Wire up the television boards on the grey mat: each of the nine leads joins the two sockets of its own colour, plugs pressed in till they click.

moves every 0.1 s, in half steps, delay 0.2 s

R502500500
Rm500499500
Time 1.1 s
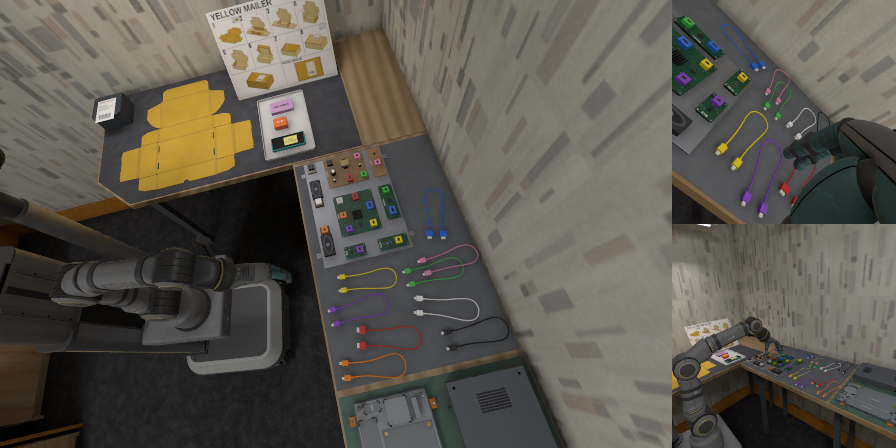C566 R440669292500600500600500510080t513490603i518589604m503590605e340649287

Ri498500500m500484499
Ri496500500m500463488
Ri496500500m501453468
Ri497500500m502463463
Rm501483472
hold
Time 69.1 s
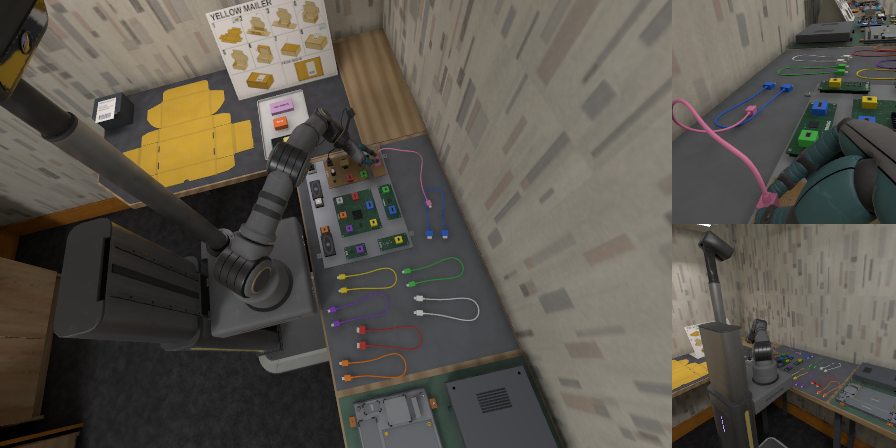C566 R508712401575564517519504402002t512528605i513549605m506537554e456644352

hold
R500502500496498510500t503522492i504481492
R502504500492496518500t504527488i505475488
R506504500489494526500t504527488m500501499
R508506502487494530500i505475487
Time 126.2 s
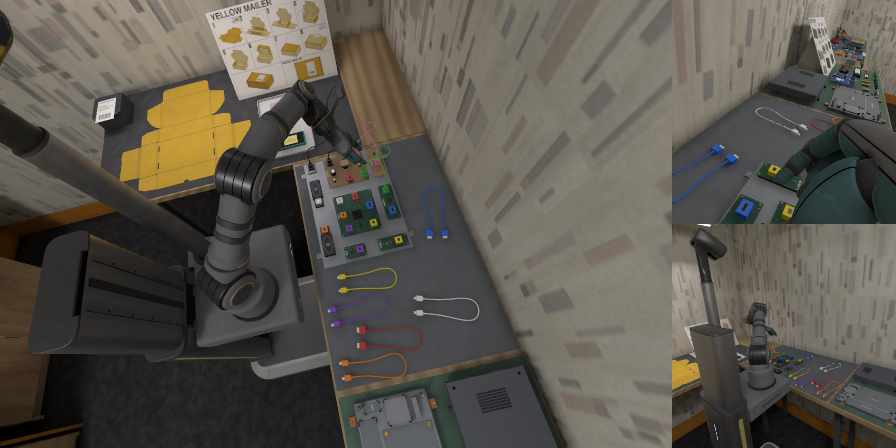C566 R498674375558581507521493403023t513515604i513564606m505536562e444615327

B516461500
B510475500
hold
hold
hold
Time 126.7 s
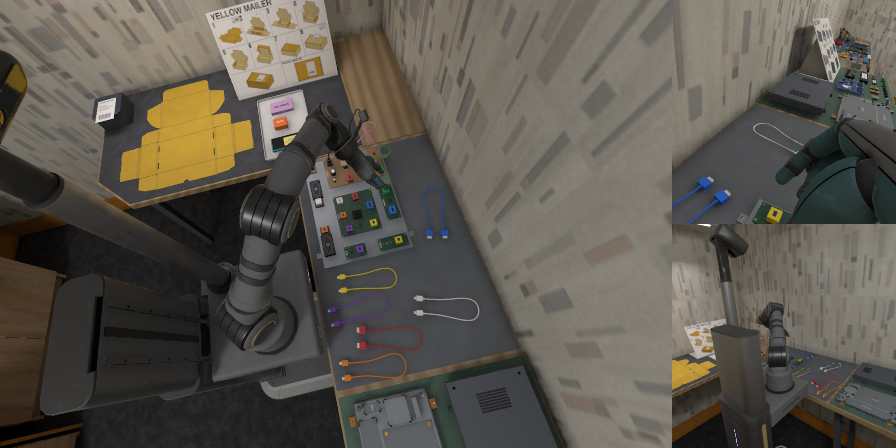C566 R511674357558581507522493403023t513515604i513564606m505536562e458615308

hold
hold
hold
hold
R504496496498498502500
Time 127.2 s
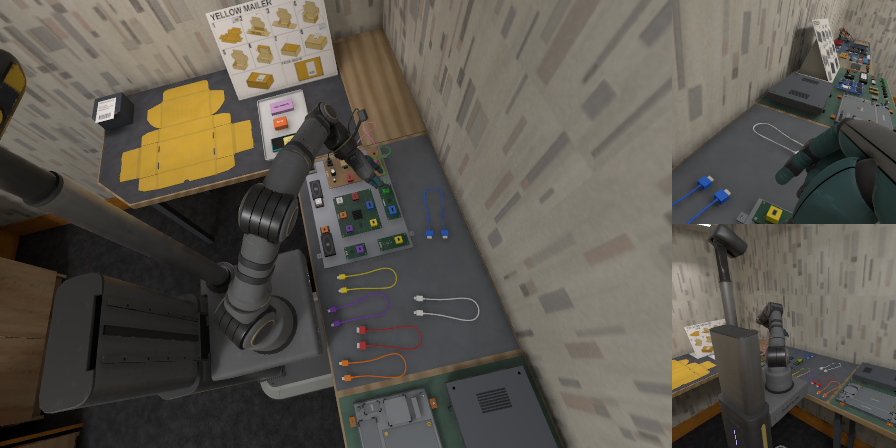C566 R510674358558581507522493403023t513515604i513564606m505536562e458615308

R510494494496496504500
R520494491492490508500
R530496487488486512500
R542502483482478517500
R553510479477474521500
R559518478473470523500
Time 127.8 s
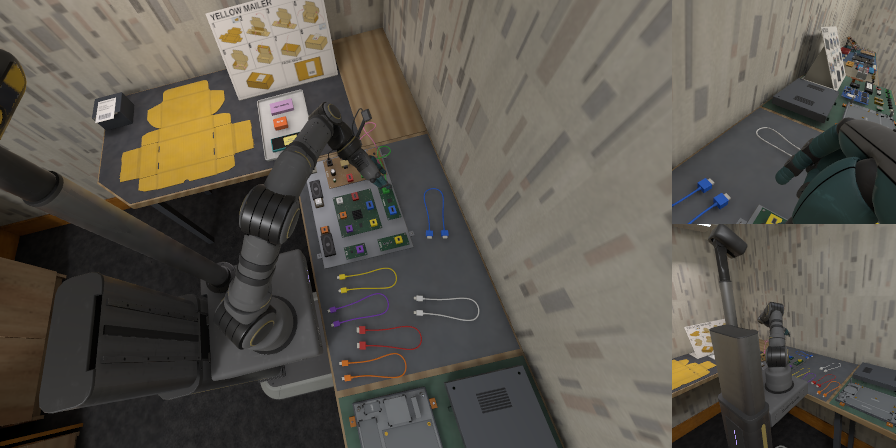C566 R513674357554584506527489404023t513515604i513564606m505536562e458615307

R561524476471468525500
R561526476471466525500
R561528476471466525500
R561530476471466527500
R561530476471466527500
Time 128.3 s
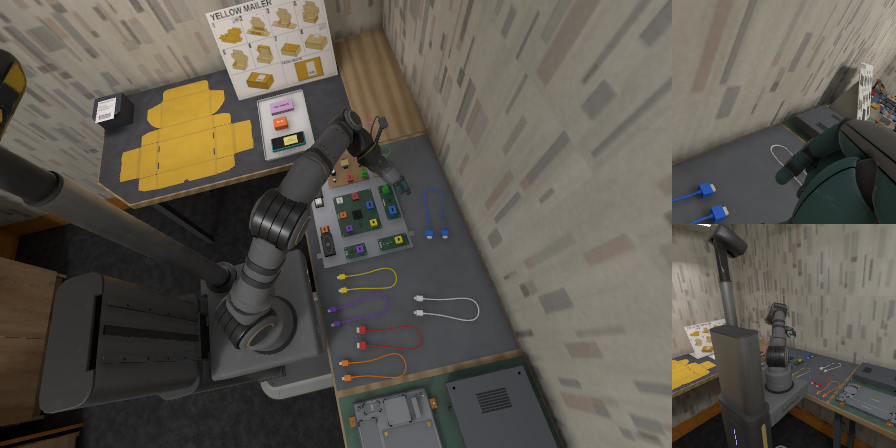C566 R524678353539592499549479415023t513515604i513564606m505536562e463616305

R561530478471466527500
R561530478471466525500
R561530478471466525500
R561530478471466525500
R559530478471466525500
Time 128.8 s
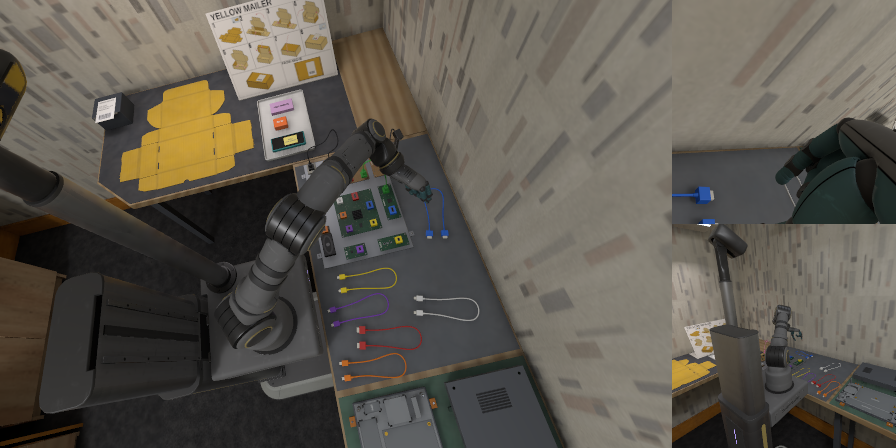C566 R535684348522597487571475434023t513515604i513564606m505536562e469619304

R557534480471466527500
R553540479471466527500
R548544483471466525500
R542550483471466525500
R538554487471466525500
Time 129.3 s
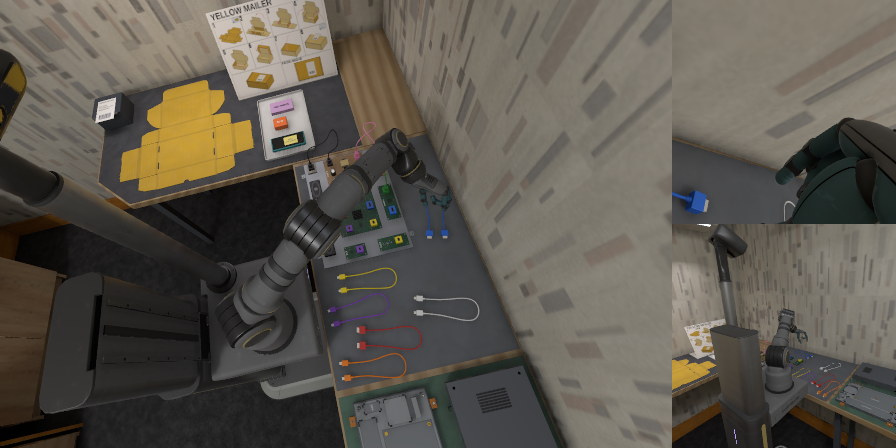C566 R546691344509595472588479457023t513515604i513564606m505536562e475626304

R534558487471466525500
R534560489471466525500
R532560489473468523500
R528560489475472521500
R522558491480478517500
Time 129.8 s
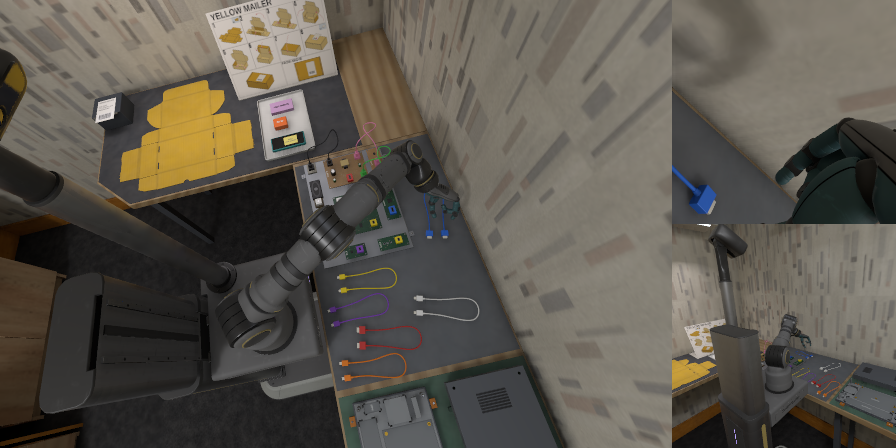C566 R553702341502589454598489482023t513515604i513564606m505536562e480635305

R516552492486482514500
R510540496
R506528496
R502516498
R500508498
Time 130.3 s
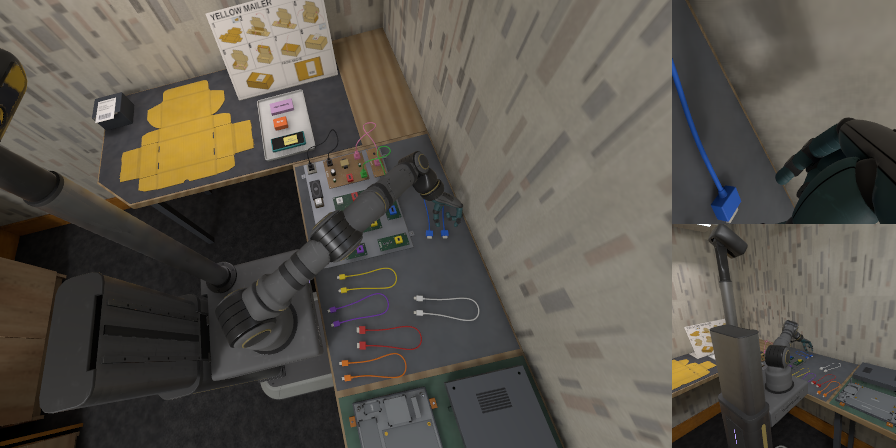C566 R557712340499583444600498496023t513515604i513564606m505536562e483645307

R500502498500500500500
hold
R500500498
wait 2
R498520496t500503500i500496500
R498540492t500505500i500494500
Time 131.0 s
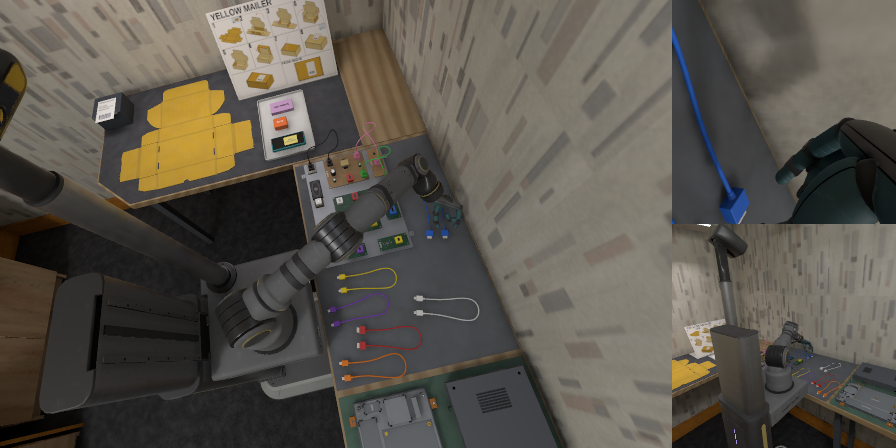C566 R557714339499583444600498497023t513515604i513564606m505536562e484646308

R498548492i500494500
R500540492t500504500i500494500
R500524494t500504500i500494500
Rt500504500i500494500
Rt500504500i500494500
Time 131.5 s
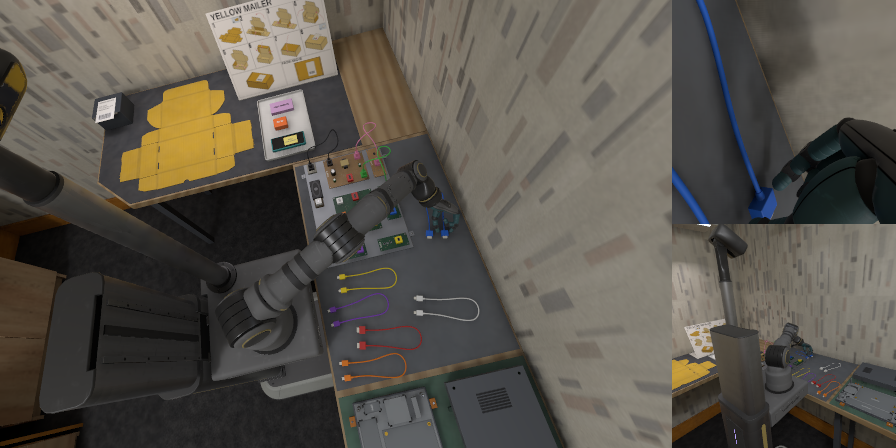C566 R556721338499583444600499497014t513519605i513557606m505536562e484649308

Rt500505500i500493500
Rt500505500i500496500
Rt501504499i501494498
Rt502509497i502490496m500500498
Rt502513496i503487495m500500497
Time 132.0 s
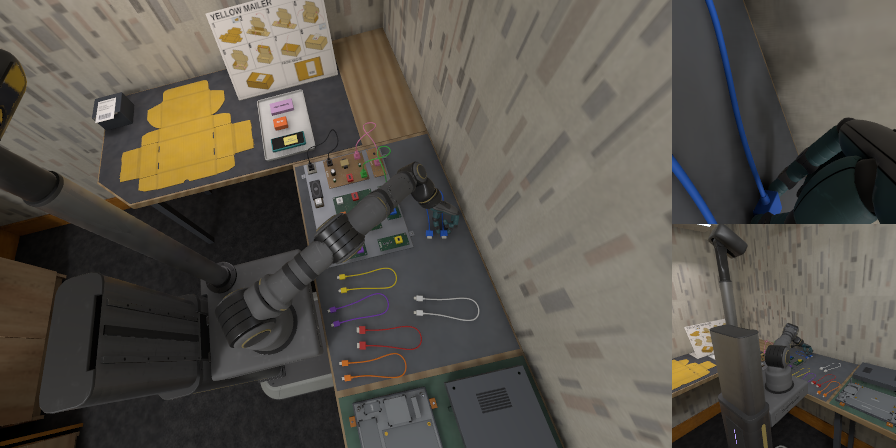C566 R556722338499583444600498497009t512522605i513552607m505536562e484650308

hold
Rt502514497i502487496m500500497
R500498500m500500497
R500490500
R500476500502502498500
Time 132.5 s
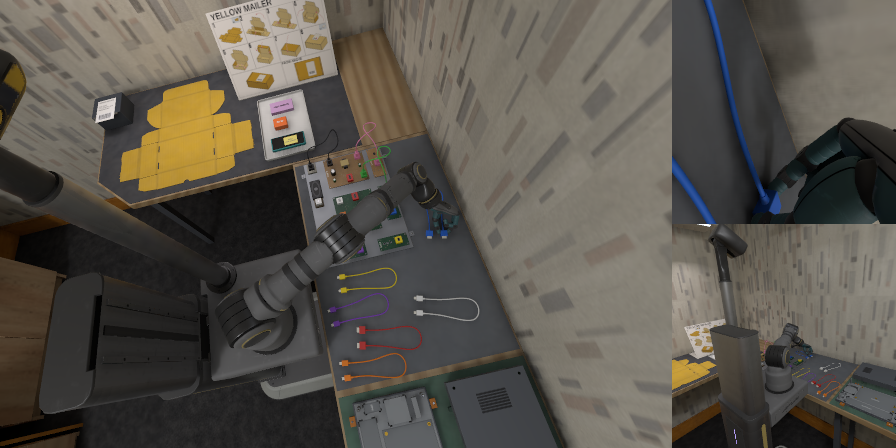C566 R556721338499583444600498497008t512523605i514550606m505536559e484650308

R498456500504504496500t501509498i501491497m500500497
R494436500510510490500t501506499i500494498
R488422502518514487500
R484412502525520481500t501506498m500501499
R480406503529524475500t501507498m500501500
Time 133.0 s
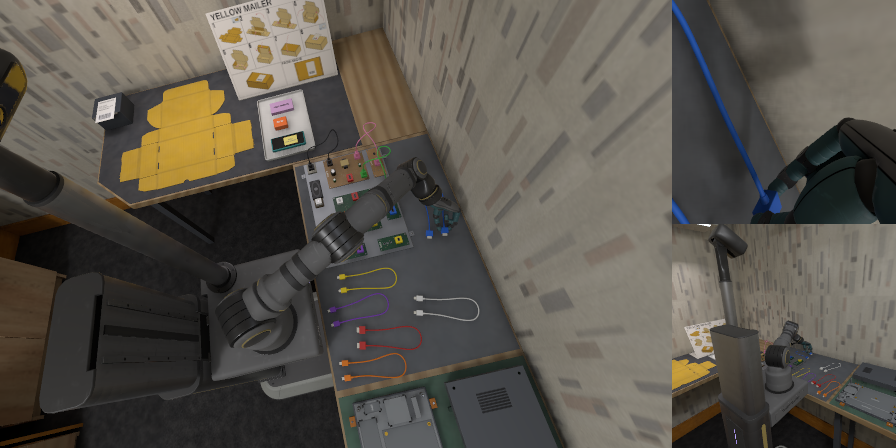C566 R556715339500584447600496494008t513523605i513551606m505537555e484646307

R478406503531526473500
R478406503533528471500
R478406501535528471500
R476406501535528471500
R476406503535528473500
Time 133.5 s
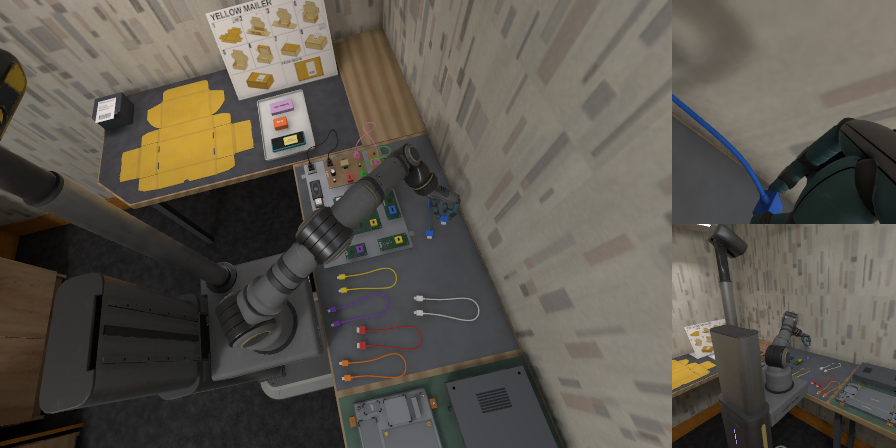C566 R552697340509593464595482475009t513523605i513551606m505538555e480630302

R476406503533528473500e456444485
R474412505533528473500
R468420509533528471500
R456436513533528471500
R443454518535526471500
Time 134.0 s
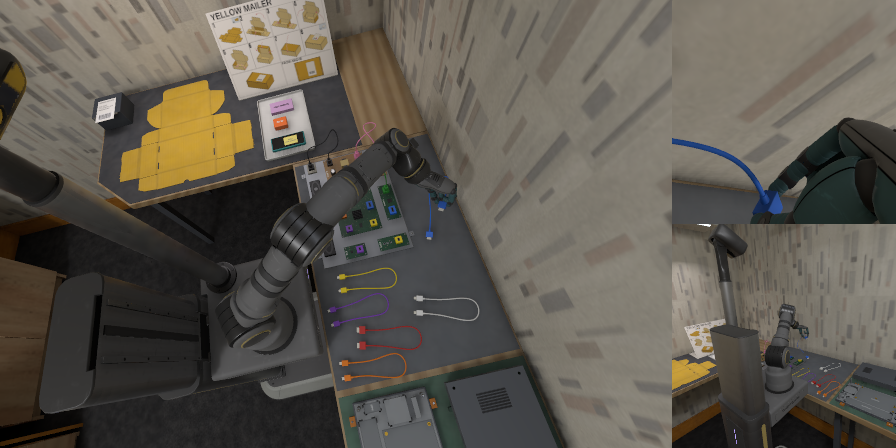C566 R548679342522596483584472453009t513523605i513551606m505538555e472618298

R431472524535526471500
R421486528535526471500
R417498530533528471500
R419508530533528473500
R427522526533528473500
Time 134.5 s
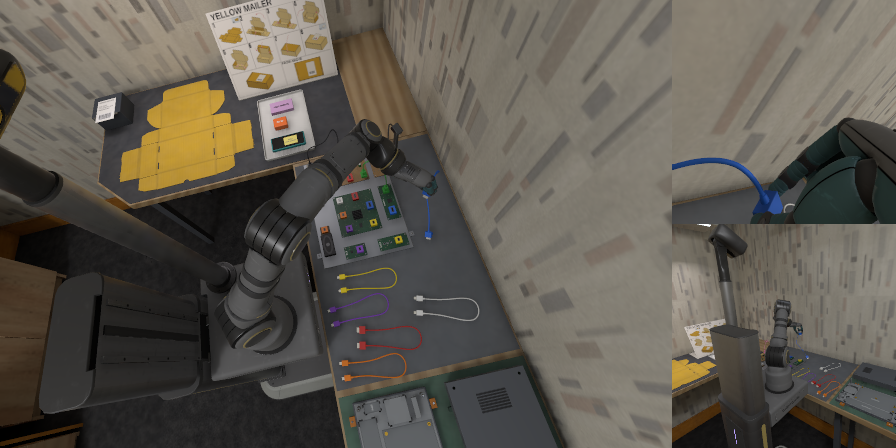C566 R536672347540592500567471432009t513523605i513551606m505538555e464611297

R439538522533528473500
R452558517535528471500
R462574513535528471500
R470584509535528471500
R476590507535526471500
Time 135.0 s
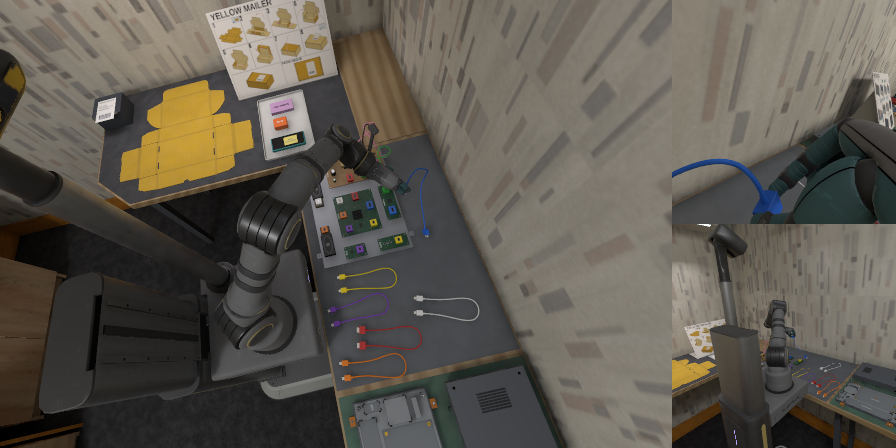C566 R524678352558581510547477415009t513523605i513551606m505538555e460611302

R476592505533526473500
R478592505533526473500
R480588505531524475500
R484584506525520479500
R488574504518514487500
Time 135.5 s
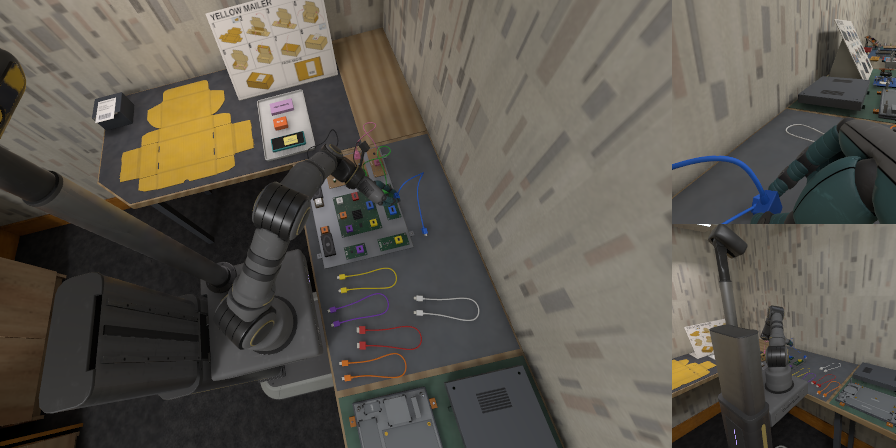C566 R519695354575565515527490404009t513523605i513551606m505538555e462620311

R494564500510508492500
R496548500506504496500
R498534498
R500520498
Rt499506499i501493498
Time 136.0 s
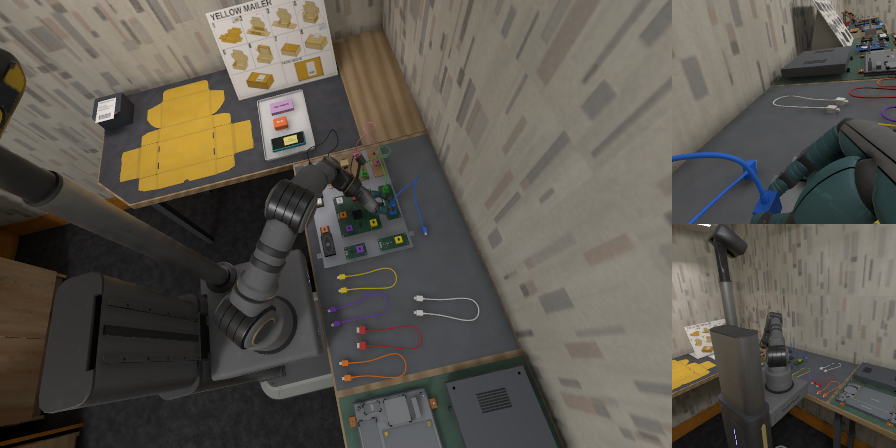C566 R517708355581557515519498402009t513523605i513551606m505538555e463630318

R502504498
hold
hold
Rt501507498
hold
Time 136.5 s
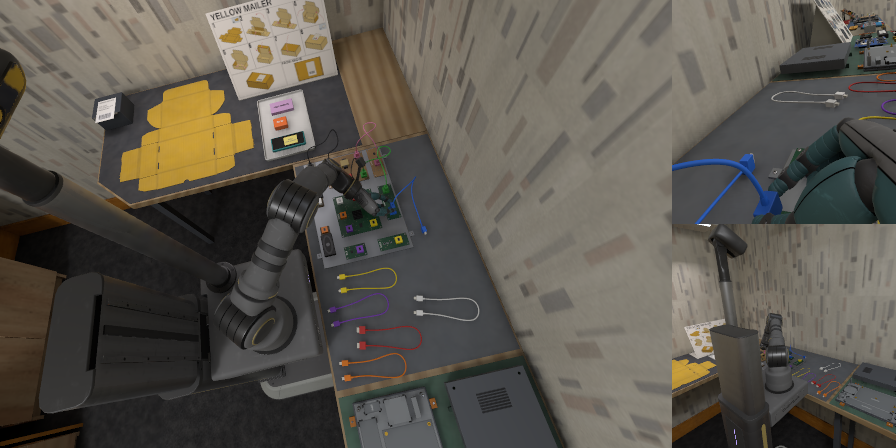C566 R517710355581557515519498402009t511522605i513551606m505538555e463632319

hold
R500504498504502496500
R500508498508504492500
R500512498508504492500
R500512500
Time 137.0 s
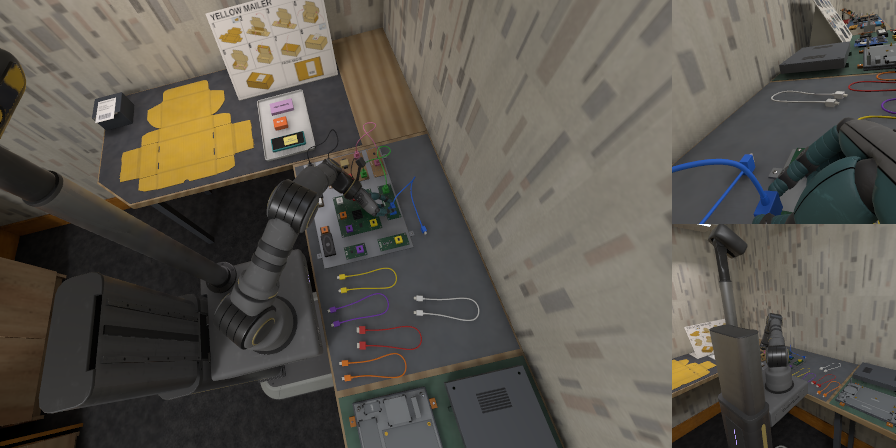C566 R517711355582556515518499402009t511522604i513551606m505538555e463632319

R500510500
R500508500
hold
hold
R502502498500500500500t501508499i501492498
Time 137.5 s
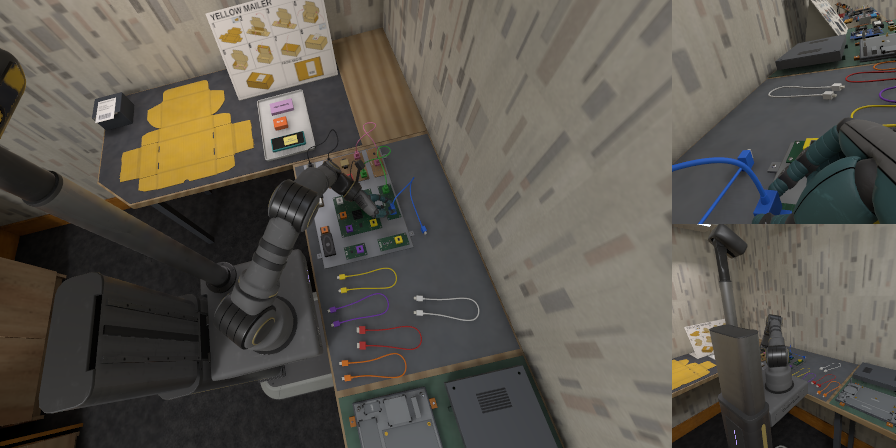C566 R517713355584553515517501401009t512523604i513551606m505538555e463634320

Rt501509498i501491497
Rt502510498i502490497m500500499
Rt501512497i502488496m500500498
Rt501513497i502488496
Ri502487495
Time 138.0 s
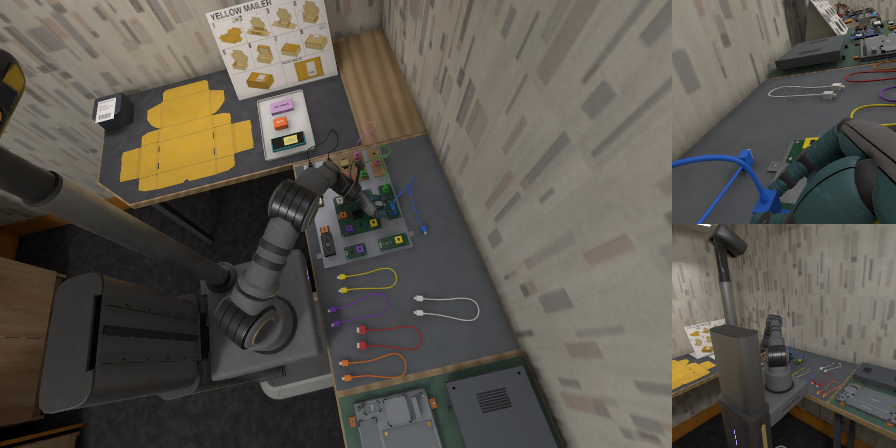C566 R517713355584553515517501401009t513523605i513550606m505538554e463634320

R500502500498498506500t501521493i503480491
R502502500494494516500t502526490i505476488
R504504500489490526500i503476488
R508504498487486532500t504527490i501476488
R510506500487488536500
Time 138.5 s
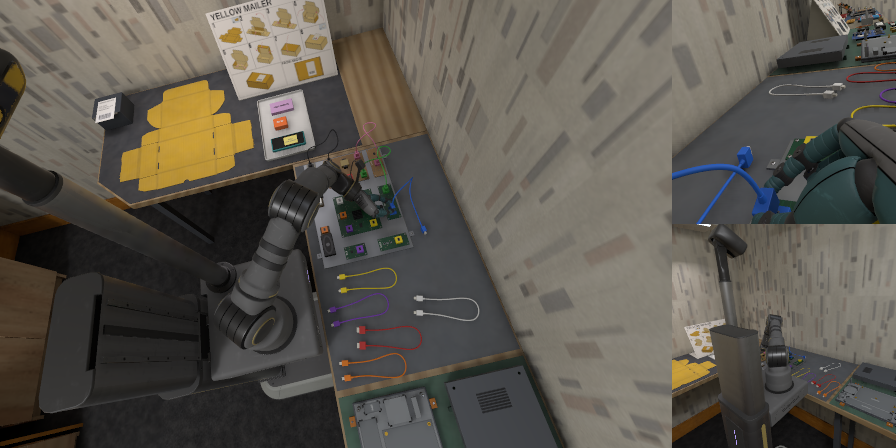C566 R517713356581556515518500402007t512523604i516549605m505538553e464634320

R508506502489492538500
R504506500491496538500
R496506500493498538500
R492506500493498532500
R492508500t499526489
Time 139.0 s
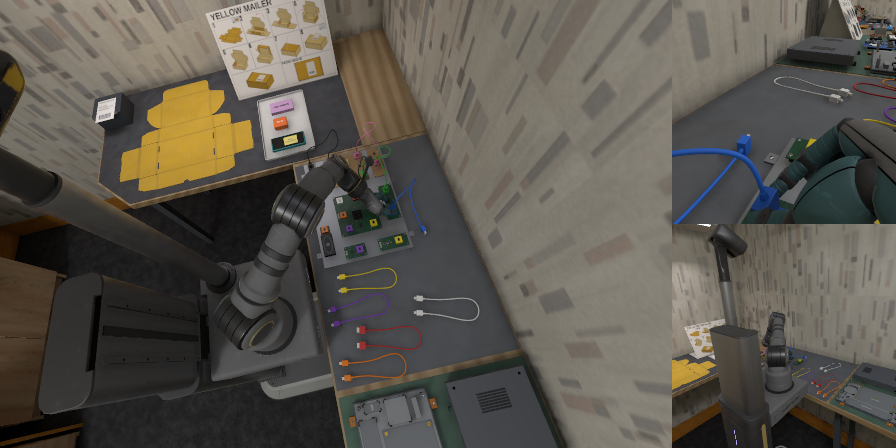C566 R518713355565574515524498403007t515523605i513549605m505537553e467630316

R498510500
R504510500500500506500
R508510500
hold
Rt497525490i505475488
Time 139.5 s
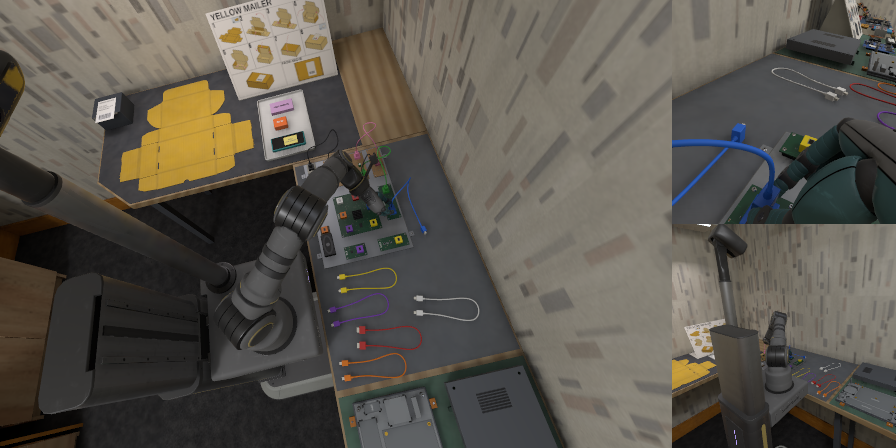C566 R517714355557581513525498403007t516524604i513550605m505537553e468630314

hold
hold
R504508502500498502500
R506508502498496502500
R508506502498492502500t496525491
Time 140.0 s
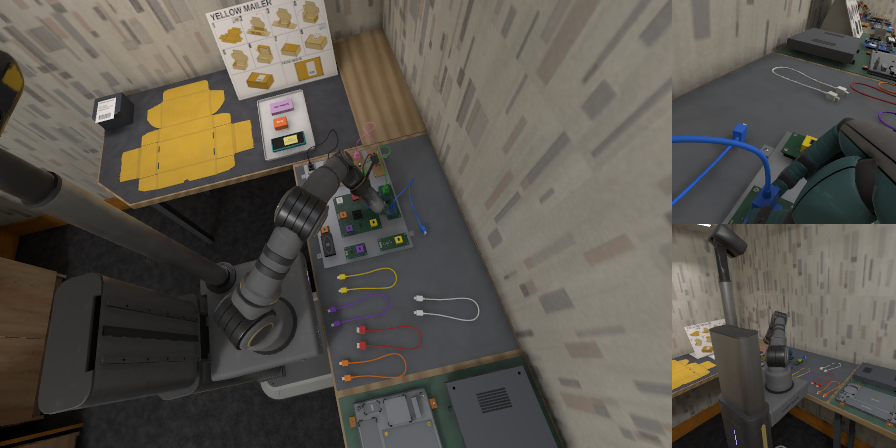C566 R517714355557581513525499403007t516524604i513550605m505537553e469630314

R508506500
R502506500500494500500
R498510498
R492510498
R490512496
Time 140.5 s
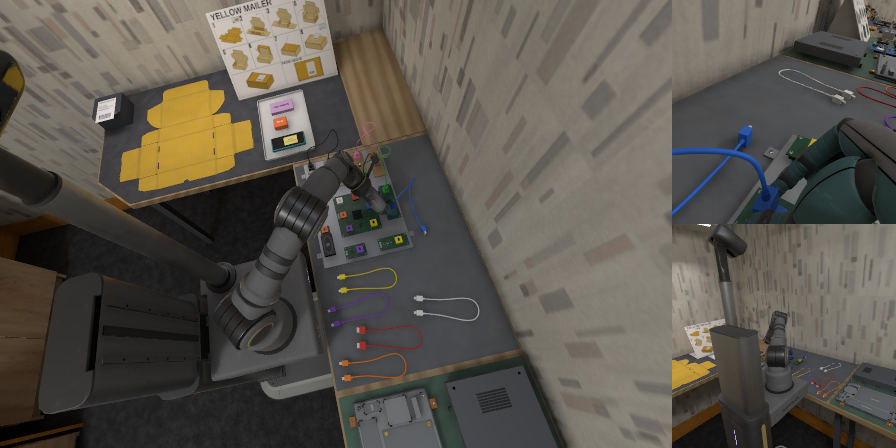C566 R518713356556582515528498404007t513524604i513550605m505537553e469629313

R492512498
hold
R502512502
R508512502
hold
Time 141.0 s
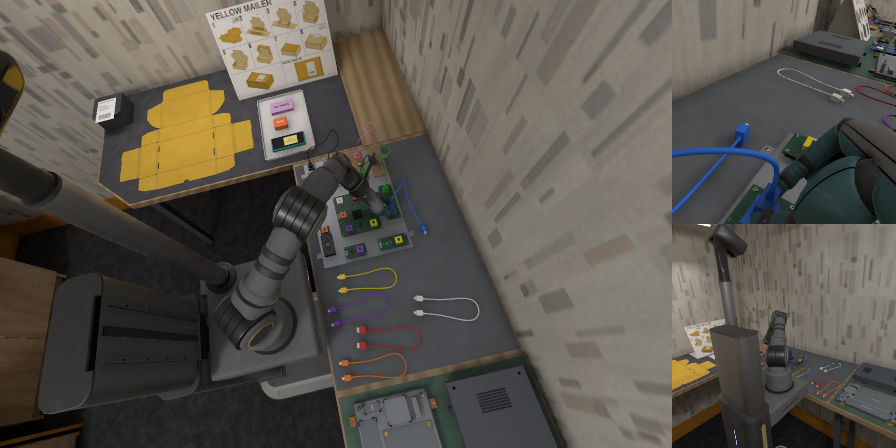C566 R517714355556581515529498404007t513524604i513550605m505537553e468629313

R508512502
hold
hold
hold
R502504500t499523492i504477490
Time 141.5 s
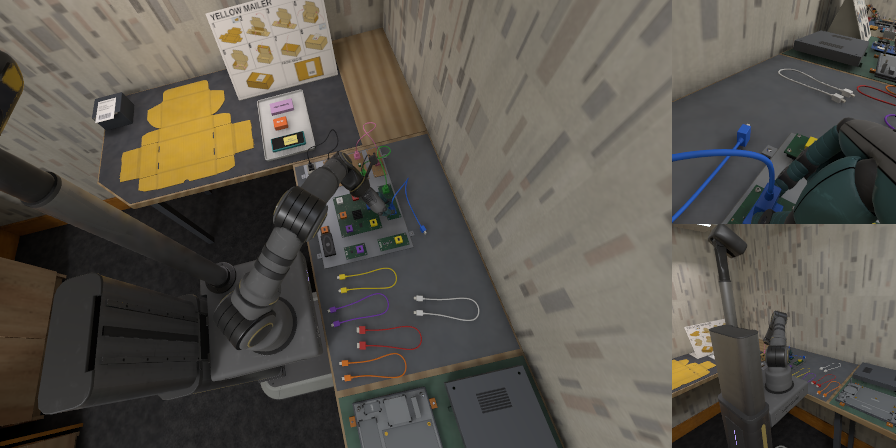C566 R517714355556581515529498404007t513524604i513550605m505537553e469629314

R500496498500500500500t498520493i504480491
R500496498t498518494i503481493
R500496498t498517494i503483493
R500490498t499516495i503484494
R500486498t500515496i502484494
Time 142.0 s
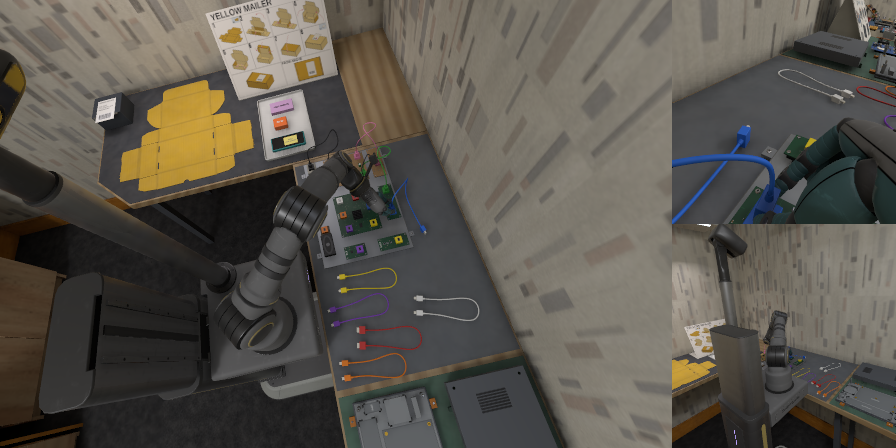C566 R517713355556581515529498404007t511524604i513550606m505537553e468628313

R500486498t502514496i501485494
Rt504510498i501490497
Rt505507499i501493498
Rm500500501
Ri501493498
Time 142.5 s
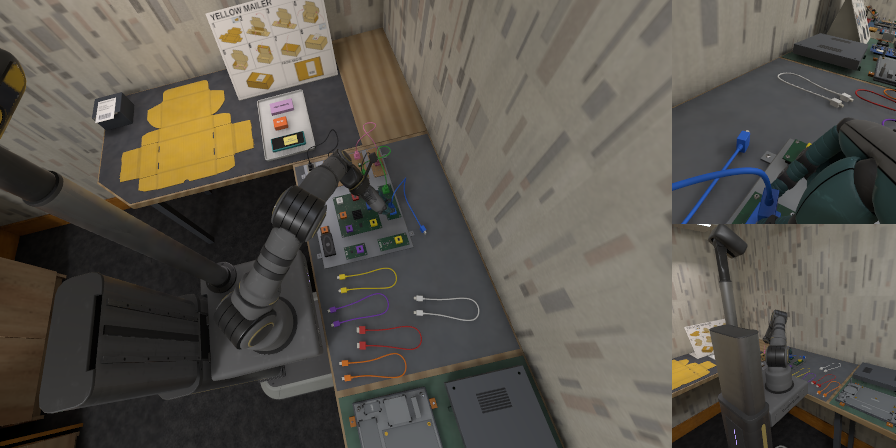C566 R517711355556581515529498404008t508523604i513550606m505537553e468627313

Rm500500502
hold
hold
hold
R502500498504512500500
R502502498506522500500
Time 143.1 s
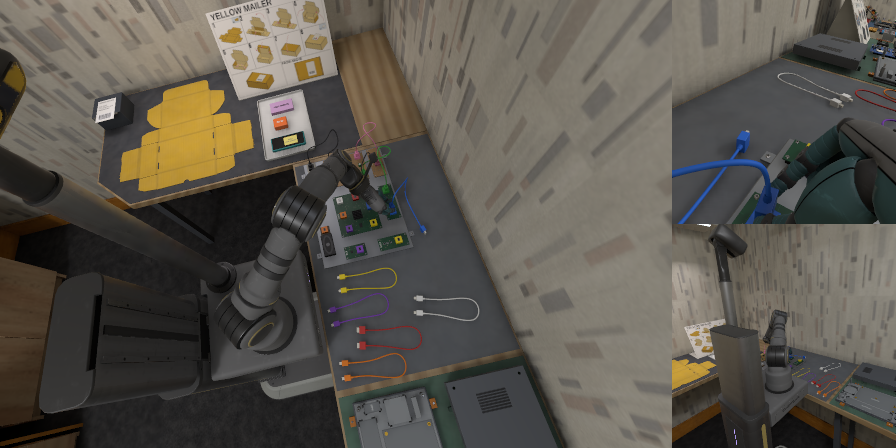C566 R517711355556581515529498404009t511522605i514550606m505537555e468627313

R504504498508530500500
R504504498508532500500t503508498
R502506498506524500500
R502506498
R500508498502506500500
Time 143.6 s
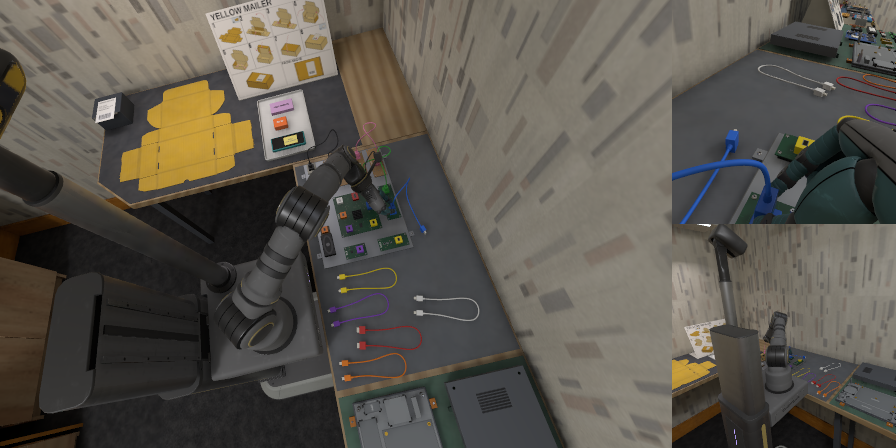C566 R518712355558581509513502401009t511523605i514551606m505537555e469630314

R500508498
hold
Ri500493498
Rt501509498i500492497
Rt501510498i501491497
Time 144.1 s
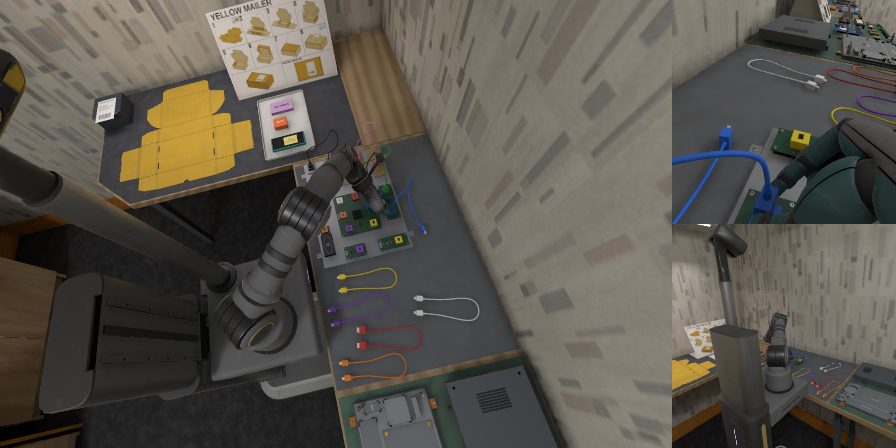C566 R517713355559581508509503400009t513523604i514551606m505537555e469632315

Rt501511498i502489497m500500499
Rt501512497i502488496m500500498
R502504500498496502500t502519494i503481493m500500499
R502506500494492502500t503526490i505475488
R504508500490488502500i505474488
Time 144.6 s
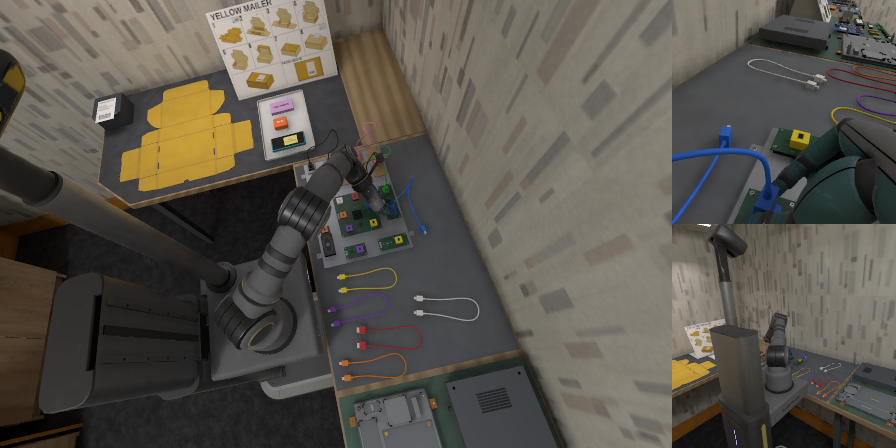C566 R517713355559581508509503400008t513523605i513551606m505538554e469632315

R506510500488484500500t502526490m500500499
R508510502490486500500
R508510500
R504510500
R498512498
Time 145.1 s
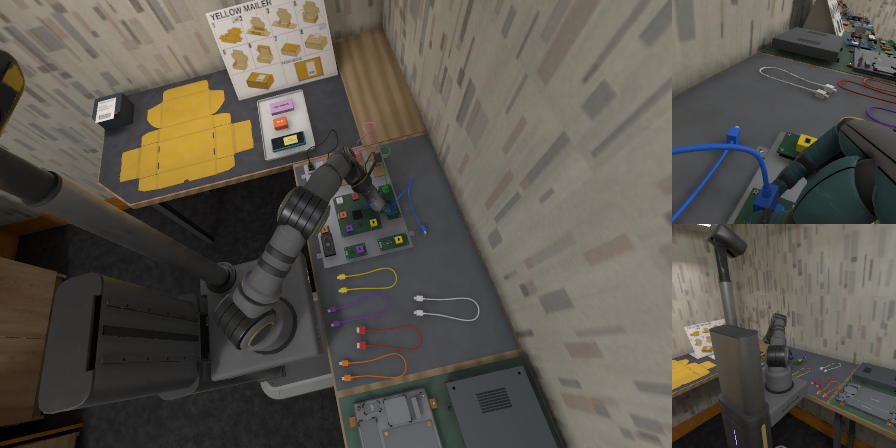C566 R518714356558581508517497402007t514524604i513550606m505538553e469633316

R492512496
R492512496
R498512498500498502500
R506514500
R510514500
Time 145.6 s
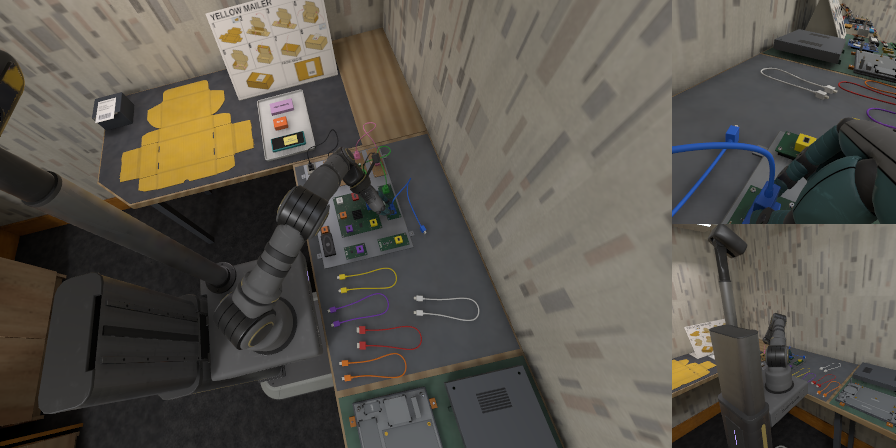C566 R517714355558581508518497402007t514524604i514550606m505537553e469633316

hold
hold
hold
hold
R506512500t501529488i506470484
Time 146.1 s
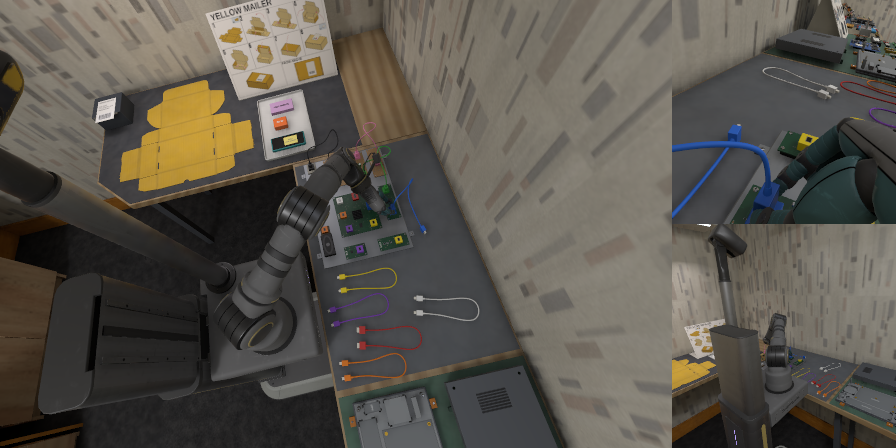C566 R517715356558581508519497402007t514525604i513551606m505537553e469633316

R508512500498498502500t501532485i506467481
R506514500t502533484i507466480
R500514498
R498516498498498502500
R496518498
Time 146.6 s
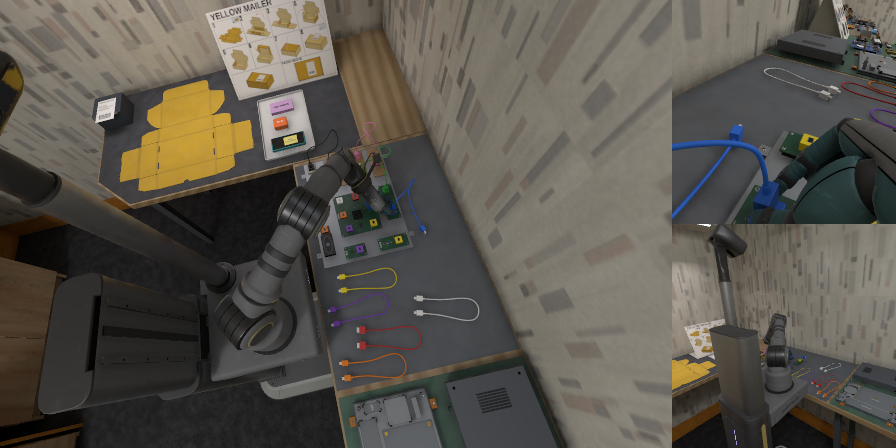C566 R518715356558581508519496402006t514525604i513550606m505537553e469633316

R502518498
R506520500
R508518500
hold
hold
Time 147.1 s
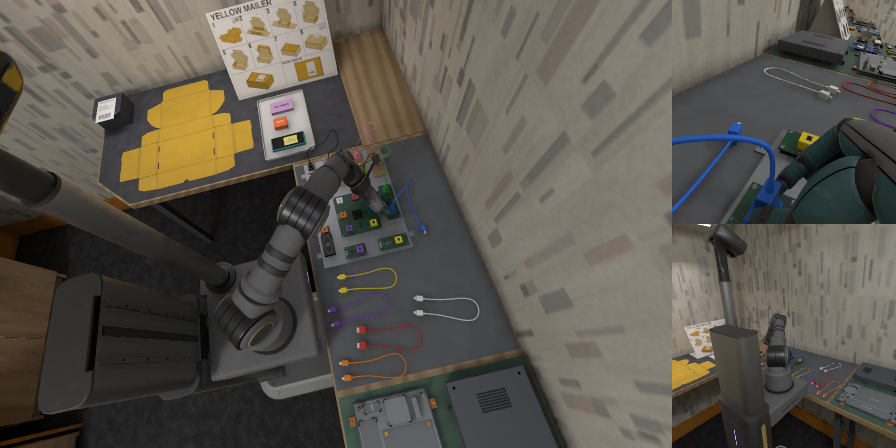C566 R517715356558581508520496402006t515525604i513551606m505537553e469633316

hold
R504506498500500500500t501525490i505473487
R502498498t500509498i501490497
R502492498t500499500i500501500
R502486500t500499500i500501500
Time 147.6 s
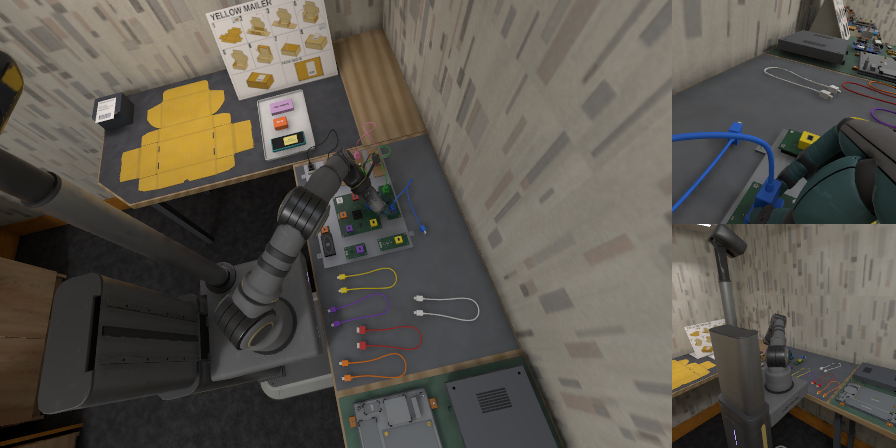C566 R517715356558581508520496402006t515525604i513551606m505537553e469633316

R502478500498498500500t500499500i500501500
R502472500496498500500t500498500i500501500
R502472500t500495499i500506499m500500501
R502476500496498500500t499496500m500500502
R502484500t499498500i500504499m500499506
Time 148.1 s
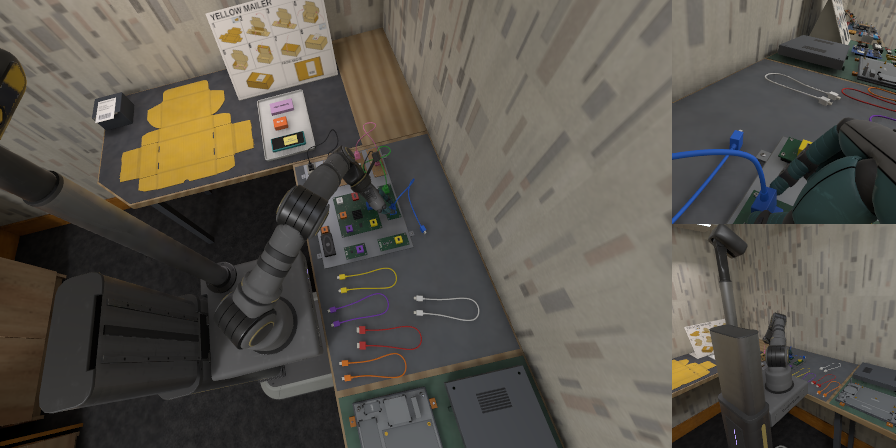C566 R518712356558581507521494402011t515522605i513554606m505537553e469632315

Rt498502500i500501500m500500506
Rm500500505
Rt499502500i500499500m500500502
Rm500500502
Rm500500502
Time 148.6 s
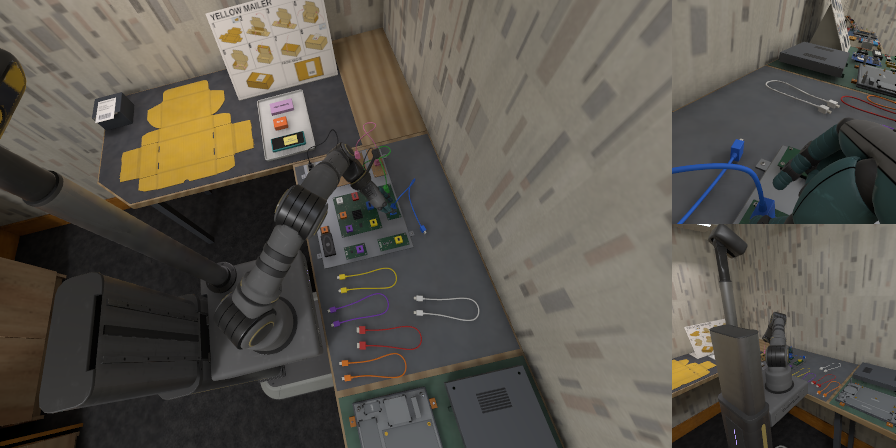C566 R518710356558581507521493403014t513521604i513558605m505537559e468631315

hold
Rm500500502
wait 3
R502500498t500504500i500495500
R504500500500500502500
Rt500504500i500495500
R506500500t499504500i500495500
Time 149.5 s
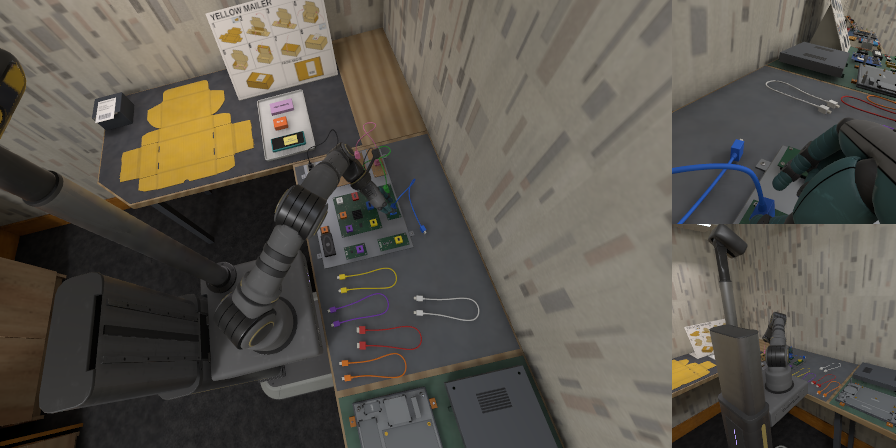C566 R518710356558581507521493403013t513522604i513557605m505537562e468631315

Ri500495500
R504500500t500504500i501495500
R500502498t500504500
R496504498t500501500i500499500
R494508498t500507498i501492497m500500499
